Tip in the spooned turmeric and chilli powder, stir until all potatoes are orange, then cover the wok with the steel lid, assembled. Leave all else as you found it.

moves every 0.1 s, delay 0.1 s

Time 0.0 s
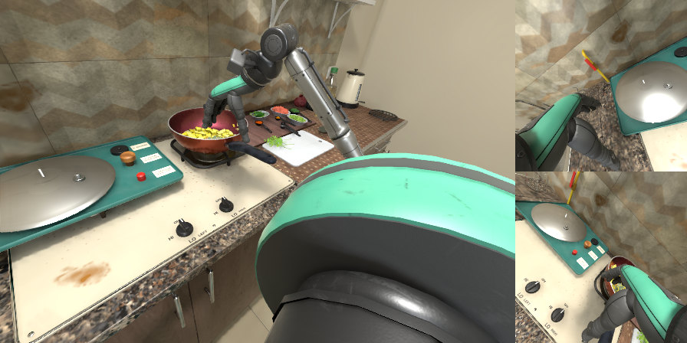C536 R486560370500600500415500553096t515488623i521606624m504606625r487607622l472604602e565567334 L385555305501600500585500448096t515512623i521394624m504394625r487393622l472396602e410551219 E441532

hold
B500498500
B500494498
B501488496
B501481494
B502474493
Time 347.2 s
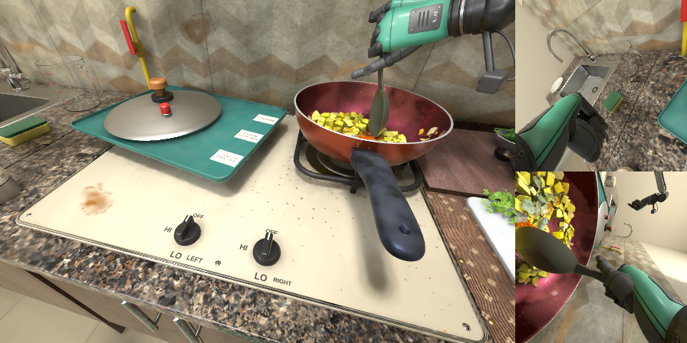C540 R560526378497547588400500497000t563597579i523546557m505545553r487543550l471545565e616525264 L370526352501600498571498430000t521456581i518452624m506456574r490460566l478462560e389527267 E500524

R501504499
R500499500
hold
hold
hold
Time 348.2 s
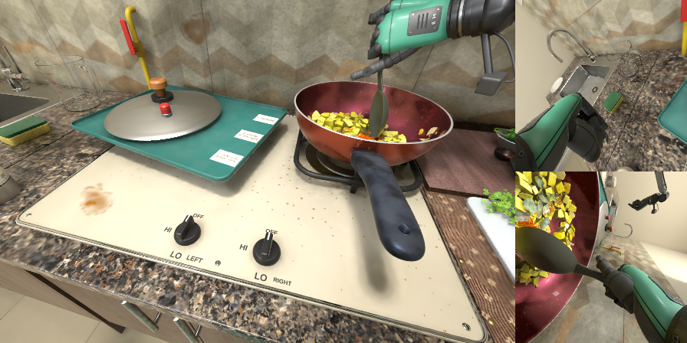C540 R560526378497547588400500497000t563597579i523546557m505545553r487543550l471545565e616525264 L370526352501600498571498430000t521456581i518452624m506456574r490460566l478462560e389527267 E500524

hold
hold
R497501505499500501500
R492503511
R484503519
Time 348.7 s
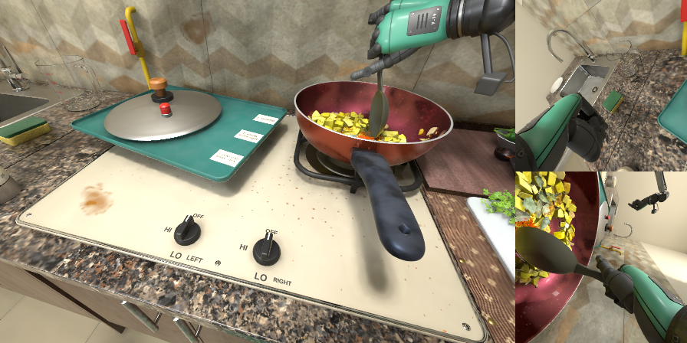C540 R560526379497547588400500497000t563597579i523546557m505545553r487543550l471545565e615525265 L370526352501600498571498430000t521456581i518452624m506456574r490460566l478462560e389527267 E500524

R477502522
R469502514
R465501499501501500500
R470501481e504494495
R479500469l500500499e513494485
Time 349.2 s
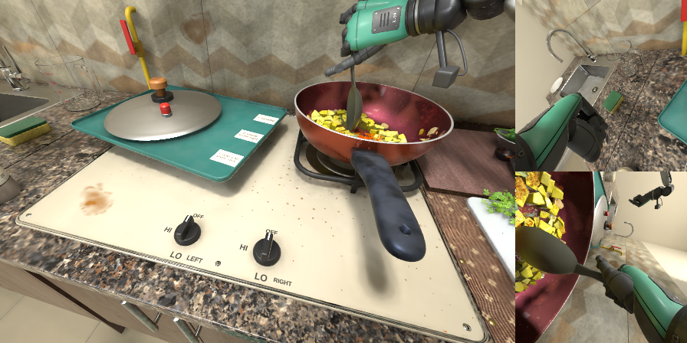C540 R548527385497548588400500497000t563597579i523546556m505545553r487543550l471545565e608524273 L370526352501600498571498430000t521456581i518452624m506456574r490460566l478462560e389527266 E500524

R495500463e521497475
R509499463e522501473
R522498469e521504472
R531498477
R537498490
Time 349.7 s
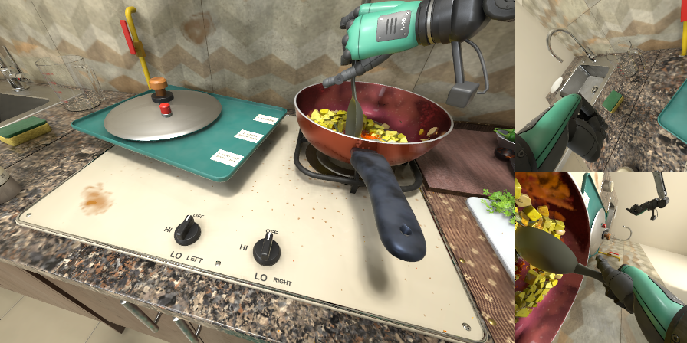C540 R546527369497547588400499497000t563597578i523546557m505545553r487543550l471545565e617523262 L370526352501600498571498430000t521456581i518452624m506456574r490460566l478462560e389527267 E500524

R538500501
R536500515
R530500524r500501498
R520501533
R508500537e482496528
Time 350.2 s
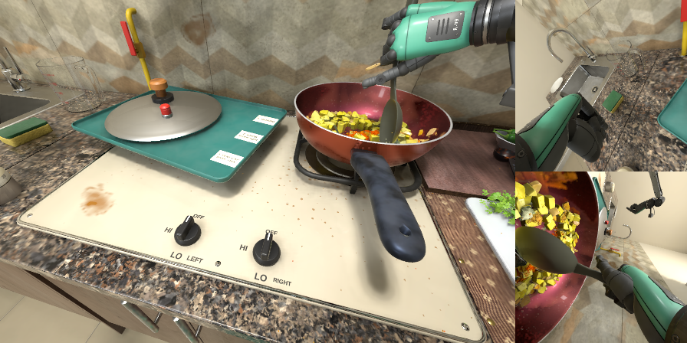C540 R564527371497547588400499497000t563597578i523546557m505545553r487543550l471545565e620527258 L370527352501600498571498430000t521456581i518452624m506456574r490460566l478462560e389527267 E500524

R495501537e478494531
R483500533e477494528
R472500523
R465498511
R464499494
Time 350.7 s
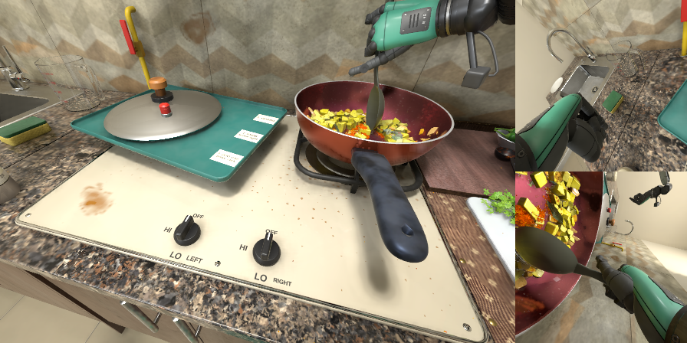C541 R561527388497548588400499497000t563597578i523546557m505545553r487543549l471545565e609524272 L370526352501600498571498430000t521456581i518452624m506456574r490460566l478462560e389527266 E500524

R469498480
R485499469e516496482
R501499465e521497475
R519499470
R530500480
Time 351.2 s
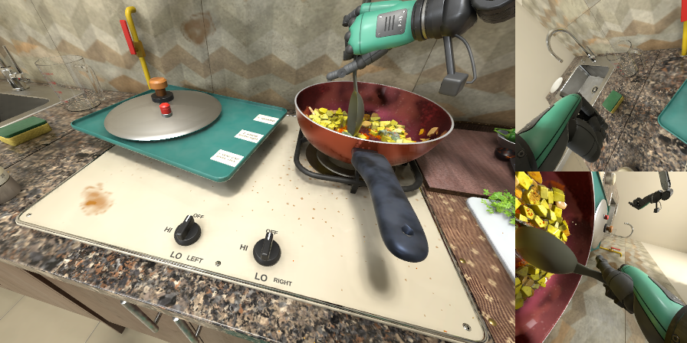C540 R551527376498547588400500497000t563597578i523546557m505545553r487543549l471545565e615523264 L370526352501600498571498430000t521456581i518452624m506456574r490460566l478462560e389527267 E500524

R536500497
R535500512
R528499525
R517498533e483497524
R504498538r500502498e476494529
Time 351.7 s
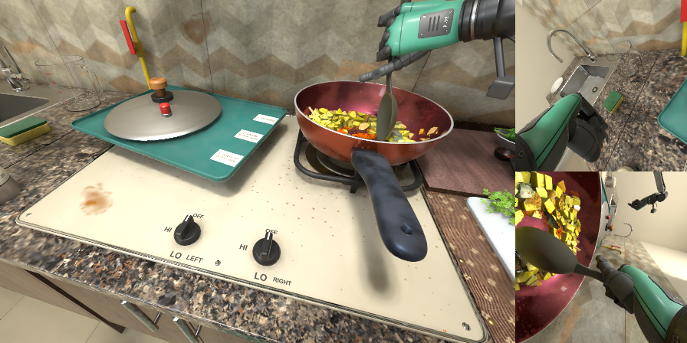C540 R566527379497547588400499497000t563597578i523546557m505545553r487543549l471545565e616525263 L370526352501600498571498430000t521456581i518452624m506456574r490460566l478462560e389527267 E500524

R492498538
R479498532
R470499525l500500499
R464499514
R461500502
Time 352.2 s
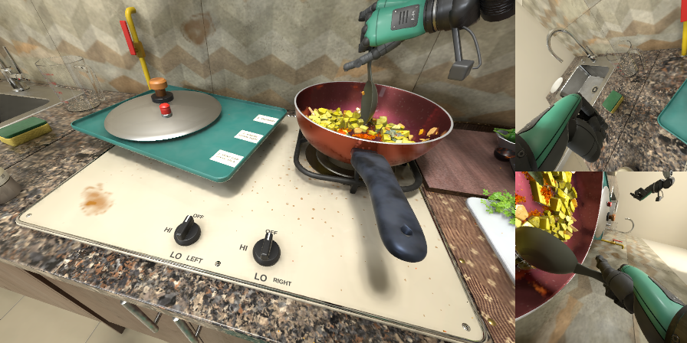C540 R560527396497548588400499497000t563597578i523546557m505545553r488543549l471545565e602523278 L370527352501600498571498430000t521456581i518452624m506456574r490460566l478462560e389527267 E500524

R463500488e502495498
R469501477e511493491
R480500468e520492481
R491500463
R507500463l500500498
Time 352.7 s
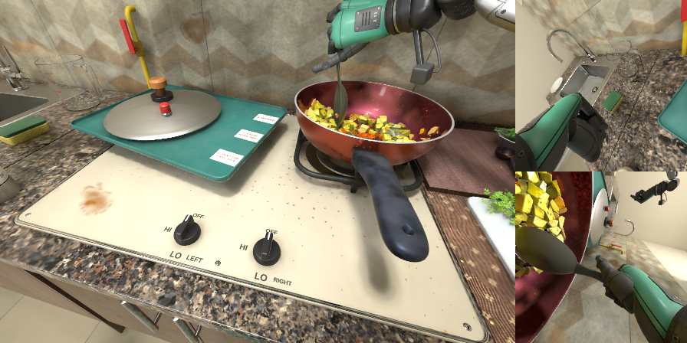C541 R543527389498547588400500497000t563597578i523546556m505545553r488543549l471545565e604520276 L370526352501600498571498430000t521456581i518452624m506456574r490460566l478462560e389527266 E500524

R520500469
R531499484
R536500500
R531501518
R519500530e486500517
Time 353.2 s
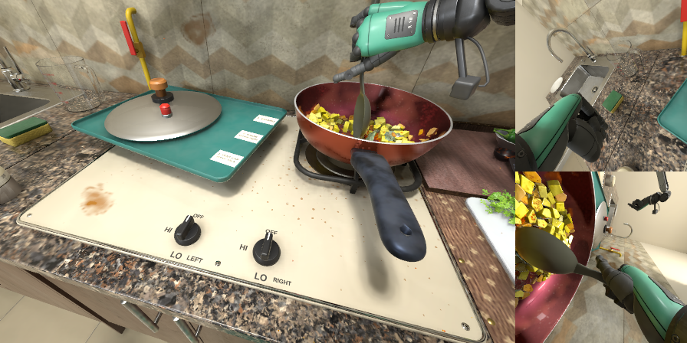C540 R554527378497547588400499497000t563597578i523546556m505545553r488543549l471544564e614523266 L370526352501600498571498430000t521456581i518452624m506456574r490460566l478462560e389527267 E500524

R501499535e477497526
R486498533e472495529
R473499524e474495524
R465497513e480492515
R462497497
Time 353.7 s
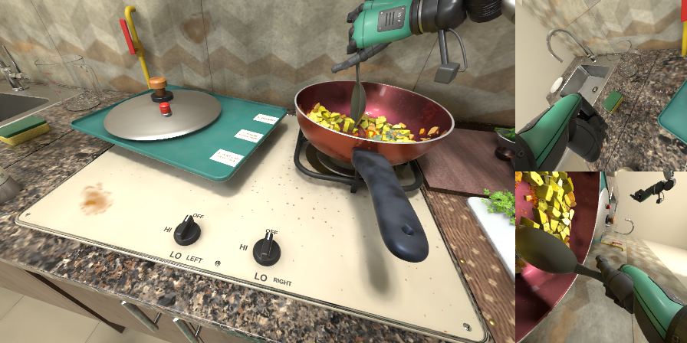C541 R553527393497548588400499497000t563597578i523546556m505545553r488543549l471544564e603522277 L370526352501600498571498430000t521456581i518452624m506456574r490460566l478462560e389527266 E500524

R464497485
R471498474
R480498467
R493499462
R504500461e525495474
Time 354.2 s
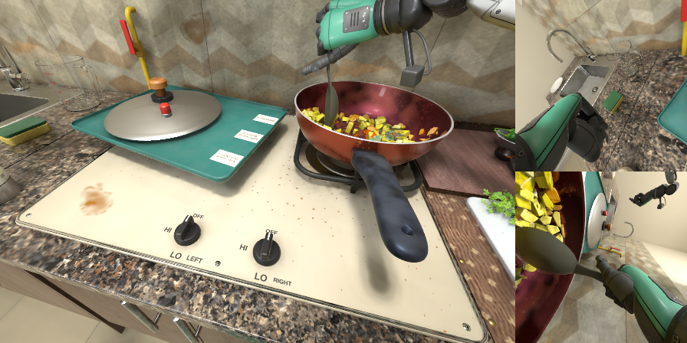C540 R537526385497547588400500497000t563597578i523546556m505545553r488543549l471544564e604518275 L370526352501600498571498430000t521456581i518452624m506456574r490460566l478462560e389527266 E500524

R517501465
R526501472
R535501483
R538501495
R536501509
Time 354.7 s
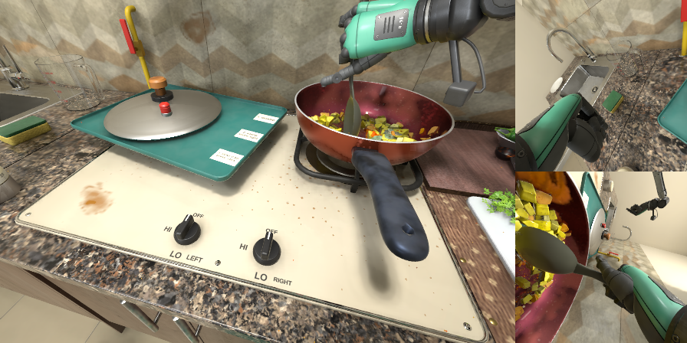C541 R546526369497547588400499497000t563597578i523546556m505545553r488543549l471544564e617519261 L370526352501600498571498430000t521456581i518452624m506456574r490460566l478462560e389527267 E500524

R529500519
R519500521e494498509
R511499517e493497510
R505498509
hold
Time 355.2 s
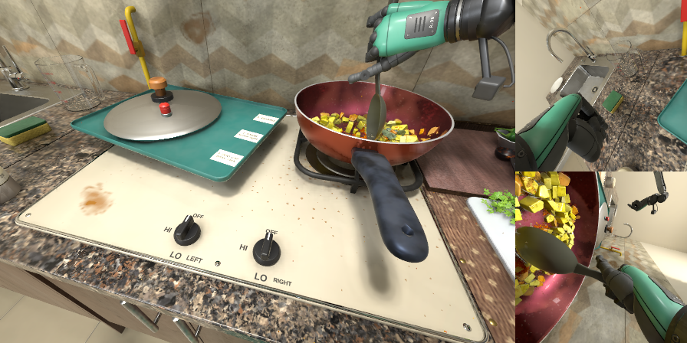C541 R559527377497547588400499497000t563597578i523546556m505545553r488543549l471544564e616522262 L370526352501600498571498430000t521456581i518452624m506456574r490460566l478462560e389527266 E500524

R501500500
hold
hold
hold
hold
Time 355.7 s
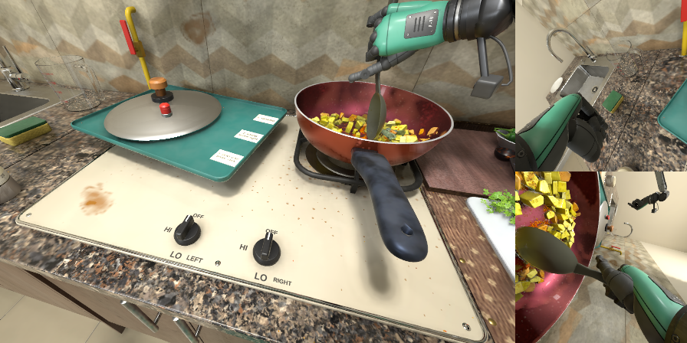C540 R559527378497547588400499497000t563597578i523546556m505545553r488543549l471544564e616522263 L370526352501600498571498430000t521456581i518452624m506456574r490460566l478462560e389527267 E500524

hold
hold
hold
hold
hold
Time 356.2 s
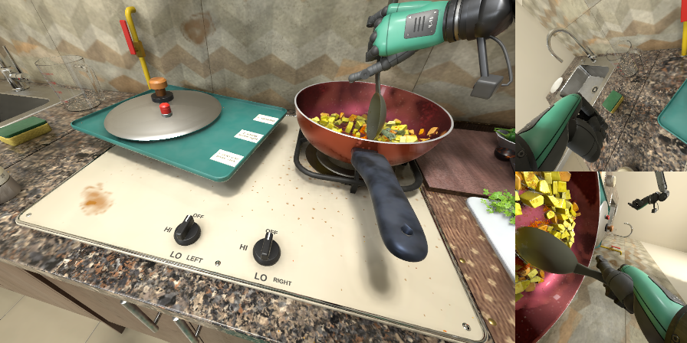C540 R559527378497547588400499497000t563597578i523546556m505545553r488543549l471544564e616522263 L370526352501600498571498430000t521456581i518452624m506456574r490460566l478462560e389527267 E500524

hold
R499501499500499499500
R499502499
R499503499
R500504499
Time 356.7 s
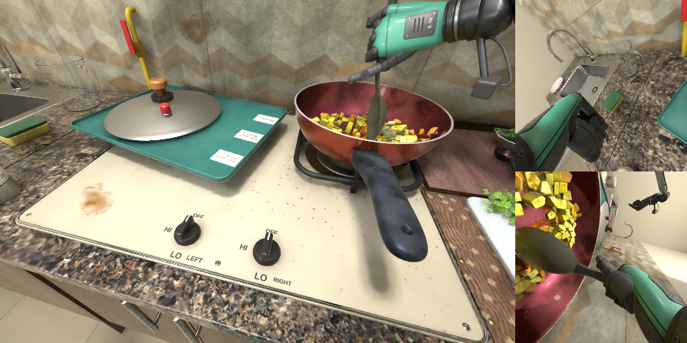C540 R559528378497547588400500497000t563597578i523546556m505545553r488543549l471544564e616522263 L370526352501600498571498430000t521456581i518452624m506456574r490460566l478462560e389527267 E500524

R500500500
hold
hold
hold
hold
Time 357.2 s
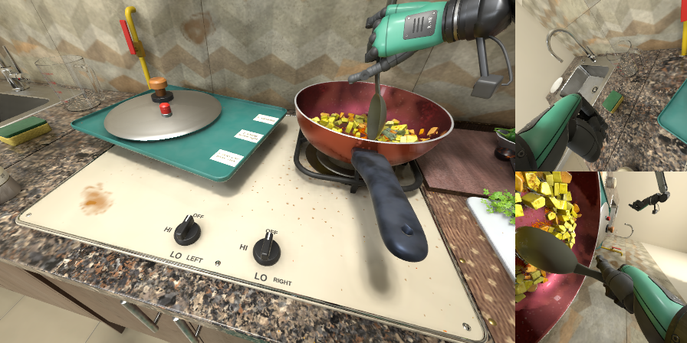C540 R559528378497548588400500497000t563597578i523546556m505545553r488543549l471544564e616522263 L370526352501600498571498430000t521456581i518452624m506456574r490460566l478462560e389527267 E500524

hold
hold
hold
R492499497501500500500
R484498496502500500500
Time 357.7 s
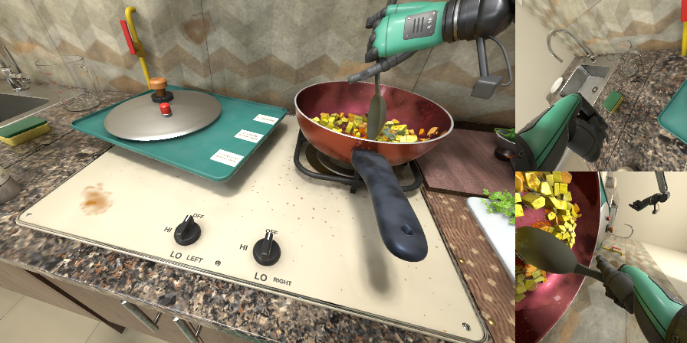C540 R559528378497548588400500497000t563597578i523546556m505545553r488543549l471544564e616522263 L370526352501600498571498430000t521456581i518452624m506456574r490460566l478462560e389527267 E500524

R476498499
R474499504
R474500511
R479500517
R487499523e482496519
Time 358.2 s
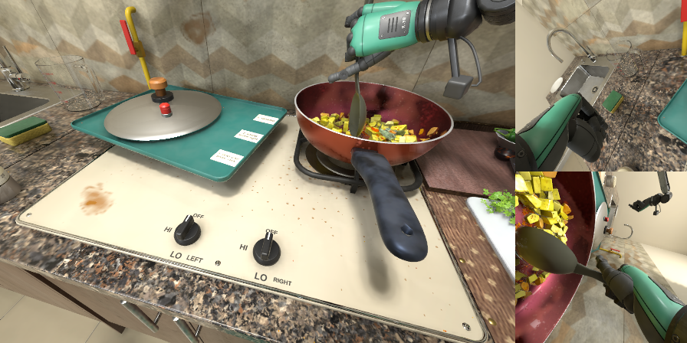C540 R548527379497546589400500496000t563597578i523546556m505545553r488543549l471544564e612521267 L370526352501600498571498430000t521456581i518452624m506456574r490460566l478462560e389527267 E500524

R495499526500501500500e482496517
R505499526
R513499524
R521499519
R525498513
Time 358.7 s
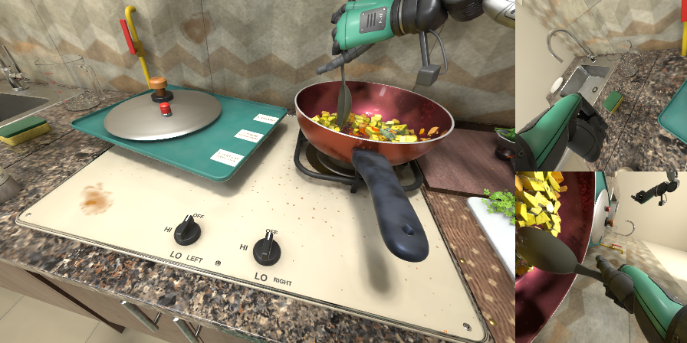C541 R547527391498547588400500497000t563597578i523546556m505545553r488543549l471544564e604520276 L370526352501600498571498430000t521456581i518452624m506456574r490460566l478462560e389527267 E500524

R529498507501500500500
R531499500
R533499491e514502489
R533499484e519501483
R528499478e522501478
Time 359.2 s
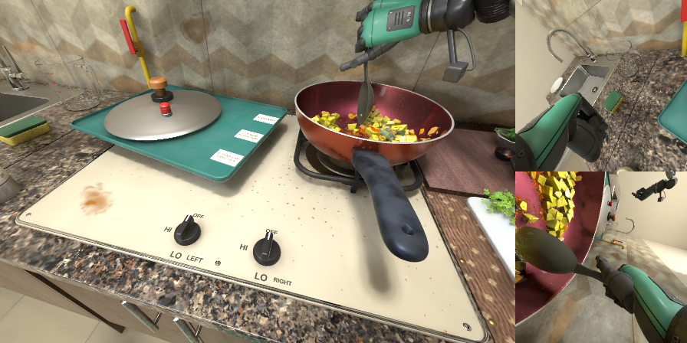C541 R562527394498546589400500497000t563597578i523546556m505545553r488543549l471544564e605523275 L370526352501600498571498430000t521456581i518452624m506456574r490460566l478462560e389527267 E500524

R520499474
R512499472
R505499471
R497500471
R490500472
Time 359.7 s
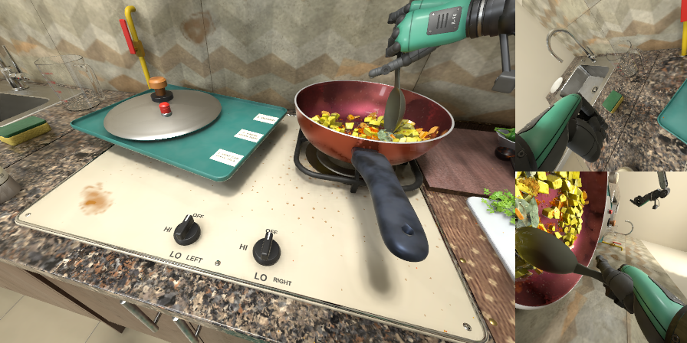C541 R571527381498546589400500498000t563597578i523546556m505545553r488543549l471544564e616524263 L370526352501600498571498430000t521456581i518452624m506456574r490460566l478462560e389527267 E500524

R484501476
R479502480
R474501486
R472500492e498493502
R471500499
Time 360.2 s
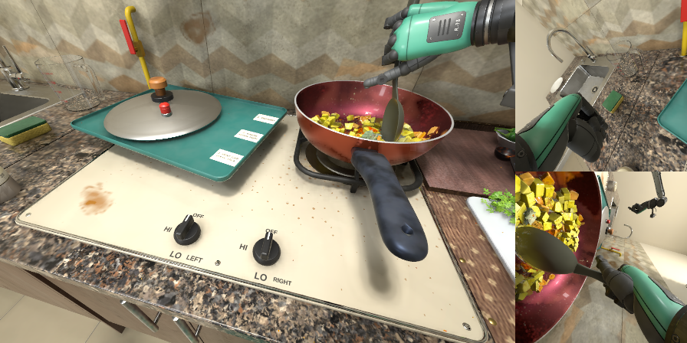C541 R563527370498546589400500498000t563597578i523546556m505545553r488543549l471544564e621525256 L370526352501600498571498430000t521456581i518452624m506456574r490460566l478462560e389527267 E500524

R471500504
R473501510
R477500516
R483500522
R490499525
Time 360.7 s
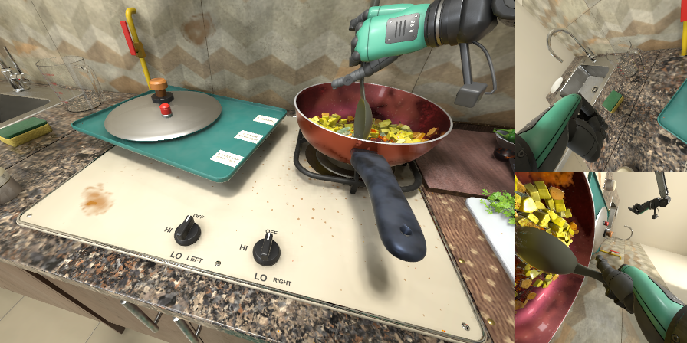C540 R549528373498546589400501497000t563597578i523546556m505545553r488543549l471544564e616522264 L370527352501600498571498430000t521456581i518452624m506456574r490460566l478462560e389527267 E500524

R500499526
R509499525
R517499520e493502508
R523499514e497501504
R527498505e504503496
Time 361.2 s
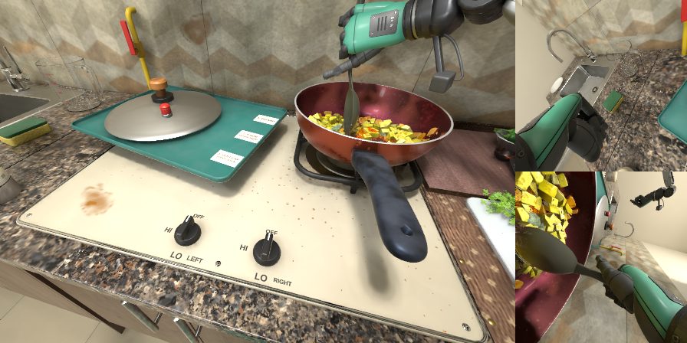C540 R549528385498546589400500497000t563597578i523546556m505545553r488543549l471544564e609522272 L370526352501600498571498430000t521456581i518452624m506456574r490460566l478462560e389527267 E500524

R528499498l500500499e508504492
R527499490
R523499483
R517500477l500500498
R511500474
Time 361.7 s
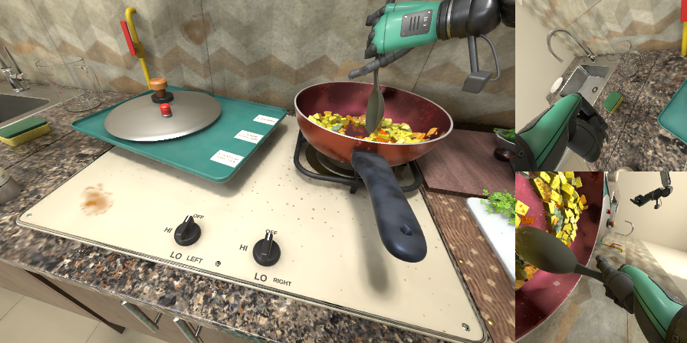C540 R563527384498546589400500497000t563597578i523546556m505545553r488543549l471544564e613524267 L370527352501600498571498430000t521456581i518452624m506456574r490460566l478462560e389527267 E500524

R503500472
R496500472
R487500475
R481500479l500500499
R474500484e502493495
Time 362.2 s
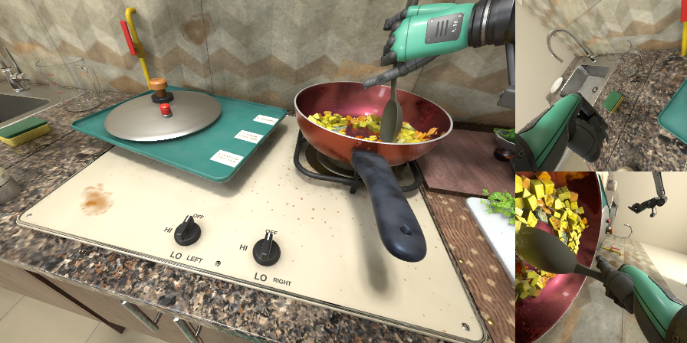C540 R563527370498546589400500498000t563597578i523546556m505545553r488543549l471543563e621526257 L370526352501600498571498430000t521456581i518452624m506456574r490460566l478462560e389527267 E500524

R469500489e498492502
R464500496l500500499
R463500504
R464499514
R469499521l500500499
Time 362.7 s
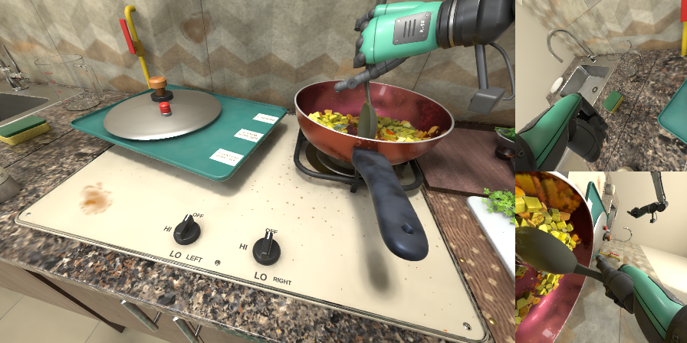C541 R547527366498546589400501497000t563597578i523546556m505545553r488543549l471543562e619522259 L370526352501600498571498430000t521456581i518452624m506456574r490460566l478462560e389527267 E500524

R477499524
R486499525
R494499527l500500499e483496518
R501500527
R508499526
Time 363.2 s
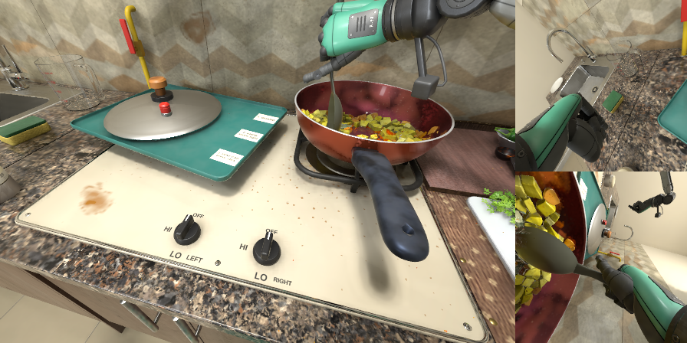C541 R537527378498547588400500497000t563597578i523546556m505545553r488543549l472542561e609520271 L370526352501600498571498430000t521456581i518452624m506456574r490460566l478462560e389527266 E500524

R515500523l500500499
R522499518
R526499513l500500499
R528499505l500500499
R529499498
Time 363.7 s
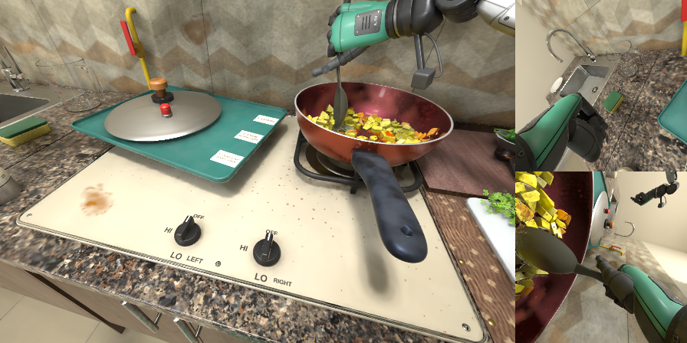C540 R545528389498546589400500497000t563597578i523546556m505545553r488543549l472542561e605523276 L370527352501600498571498430000t521456581i518452624m506456574r490460566l478462560e389527266 E500524

R527499490l500500499
R523499483
R516500478l500500499e519500479
R508500475l500500499e518499478
R498500474e515499480
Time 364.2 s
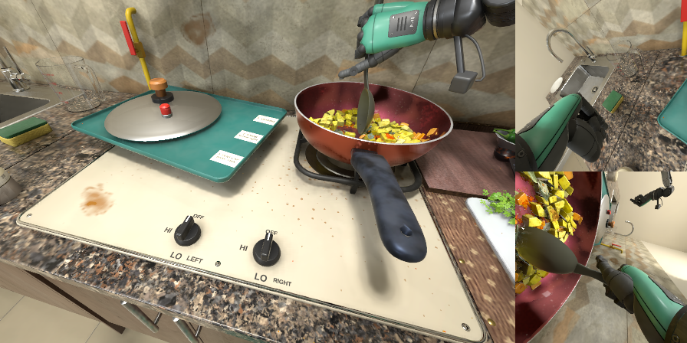C540 R557527384498546589400500497000t563597578i523546556m505545553r488543549l472541560e612525269 L370527352501600498571498430000t521456581i518452624m506456574r490460566l478462560e389527267 E500524

R489500475l500500499
R481500480
R475500487l500500499
R472500495l500500499
R473500501
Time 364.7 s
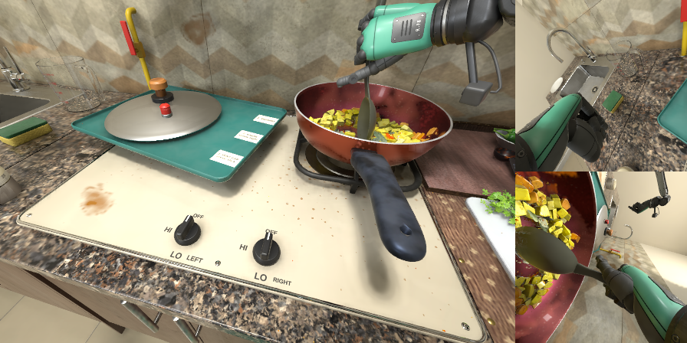C540 R550527373498546589400500497000t563597578i523546556m505545553r488543549l472541558e616524264 L370526352501600498571498430000t521456581i518452624m506456574r490460566l478462560e389527267 E500524

R483500502l500500499
Rl500500499
hold
Rl500500499
hold
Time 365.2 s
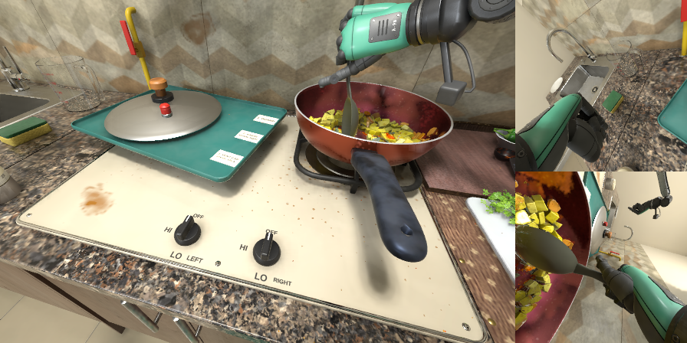C540 R544527373498546589400501497000t563597578i523546556m505545553r488543549l472541557e614523266 L370526352501600498571498430000t521456581i518452624m506456574r490460566l478462560e389527267 E500524

Rl500500499
Rl500500499
R506500500
R514500500500500501500l500500499
R522500502l500500499e505502494
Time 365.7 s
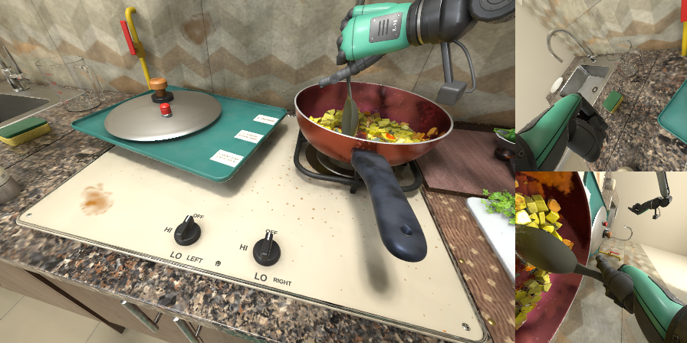C540 R544527373498546589400500497000t563597578i523546556m505545553r488543549l472541556e614523266 L370526352501600498571498430000t521456581i518452624m506456574r490460566l478462560e389527267 E500524

R526500506l500500499e504501495
R523500513r500501498l500500499
R517500520l500500499
R507500524l500500499
R497499525l500500499
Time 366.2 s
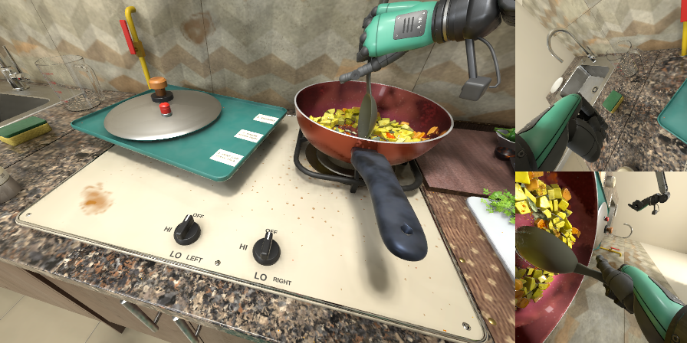C540 R555527378497547588400499497000t563597578i523546556m505544553r488542549l472541555e615524265 L370526352501600498571498430000t521456581i518452624m506456574r490460566l478462560e389527267 E500524

R487499522r500502498l500500499
R480499517500500500500l500500499
R476499510l500500499
R474499502l500500499
R474499493e497492501
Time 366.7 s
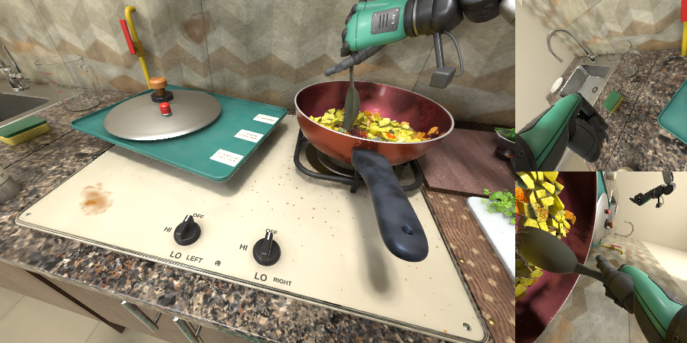C541 R547527388497547588400500497000t563597578i523546556m505544553r488543549l472541553e606523275 L370526352501600498571498430000t521456581i518452624m506456574r490460566l478462560e389527267 E500524

R475499486l500500499
R481499480
R487500475l500500499
R495500473
R502500472l500500499
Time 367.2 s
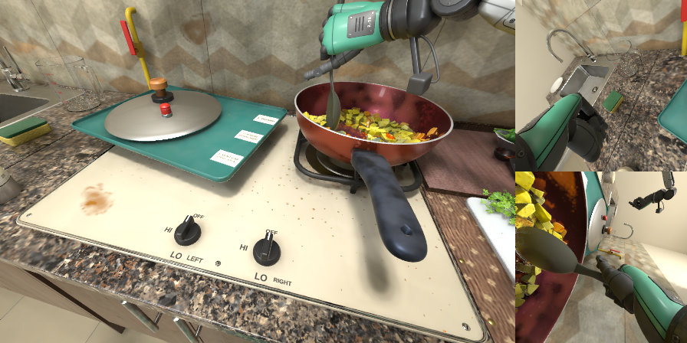C540 R538527381497547588400500497000t563597578i523546556m505544553r488543549l472541552e608521273 L370527352501600498571498430000t521456581i518452624m506456574r490460566l478462560e389527267 E500524

R510500473r500501498
R517500474e519501476
R525500478l500500499
R532500482r499502498
R536500491
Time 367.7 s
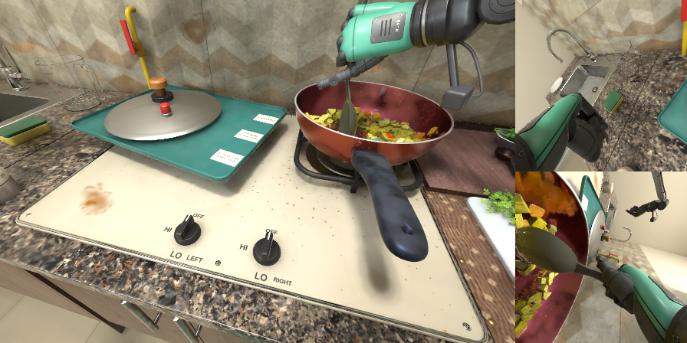C540 R544527367497547588400499497000t563597578i523546556m505544553r488542548l472540552e617521261 L370526352501600498571498430000t521456581i518452624m506456574r490460566l478462560e389527267 E500524

R538500499l500500499
R534500507
R528500513
R522500518
R517500522l500500499e493498513
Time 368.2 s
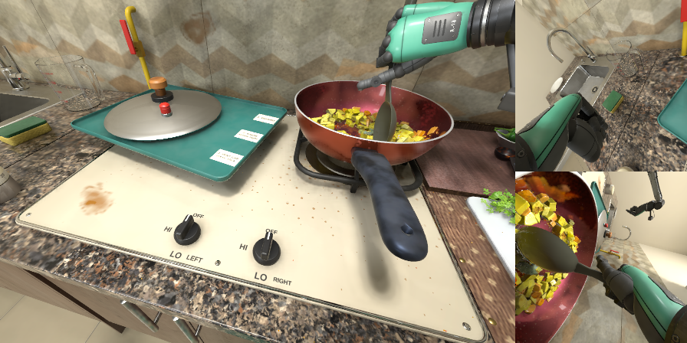C540 R561527367497547588400499497000t562598578i523546556m505544553r487542548l472540551e621525256 L370526352501600498571498430000t521456581i518452624m506456574r490460566l478462560e389527267 E500524

R510500526e490497516
R502499527501500499500e487496520
R494500526e485495521
R487499524e484497521
R481499519e485496518
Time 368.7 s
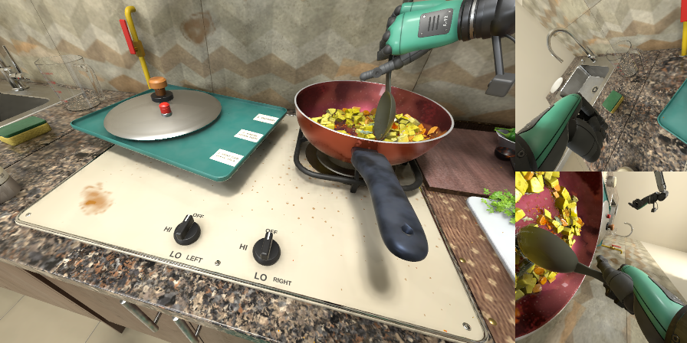C541 R565527380497547588400500497000t562598578i523546556m505544553r487542548l472540550e615524264 L370526352501600498571498430000t521456581i518452624m506456574r490460566l478462560e389527267 E500524

R476500513
R473499505
R473499497
R477500487
R483500480
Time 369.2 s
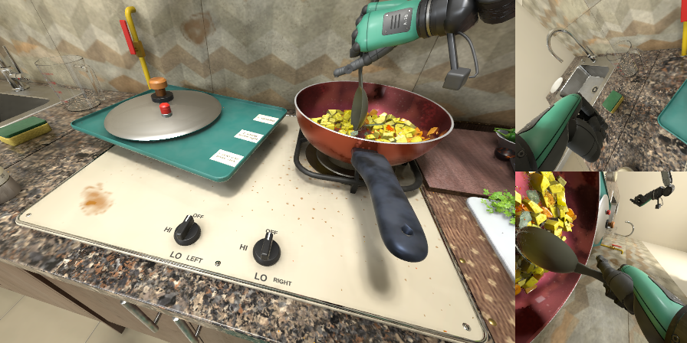C540 R553527385497547588400500497000t562597578i523546556m505544553r487542548l472540550e609522271 L370526352501600498571498430000t521456581i518452624m506456574r490460566l478462560e389527267 E500524

R493500476
R502500474
R512501476
R519501480
R524501487l500500499e512504483
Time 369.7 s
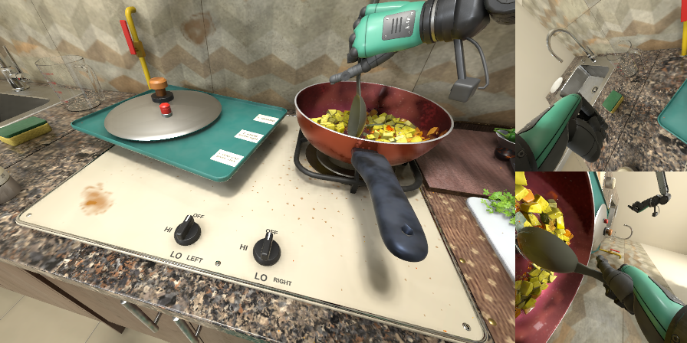C540 R550527374497547588400500497000t562598578i523546556m505544553r487542548l472540550e616522264 L370526352501600498571498430000t521456581i518452624m506456574r490460566l478462560e389527267 E500524

R527500493e509502486
R529500501
R529500507
R526500513
R522499519
